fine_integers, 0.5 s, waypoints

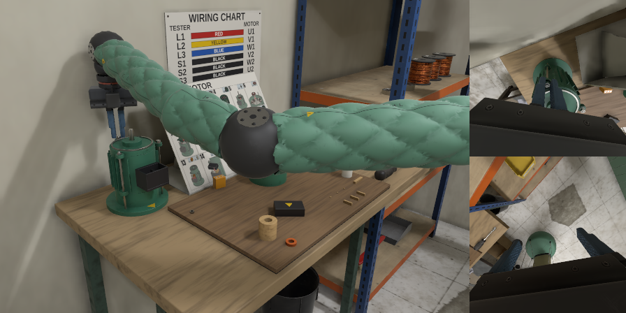R 686 -276 1133, 0 0 -100, 0 -100 0, 110. L 690 976 974, 0 0 -100, -5 -100 0, 11. Base. Camera -301 958 1296, 89 -27 -38, -29 -96 0
68575,-27643,113322,31399,3,-31,11000,68995,97644,97385,31359,-859,-17,1081,0,0,0

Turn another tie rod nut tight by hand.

68574,-27642,113328,31402,2,-17,11000,68898,97819,97343,31207,3495,-56,1594,-3,2,1
